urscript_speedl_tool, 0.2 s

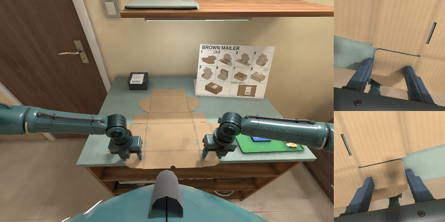R 191 549 285, -6 100 1, 100 6 1, 57. L -144 549 276, 7 100 1, 100 -7 2, 56. Base. Head 0 45. Camera 564, 0 71 71, 100 0 0

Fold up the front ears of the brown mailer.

speedl(in_tool([-0.002, -0.002, -0.004, 0.00, 0.00, 0.00]), a=5) # right
rq_move(128) # right
speedl(in_tool([-0.001, 0.003, -0.004, 0.00, 0.00, 0.00]), a=5) # left
rq_move(127) # left
set_base([0.000, 0.000, 0.00])
set_head([0.00, 0.00])
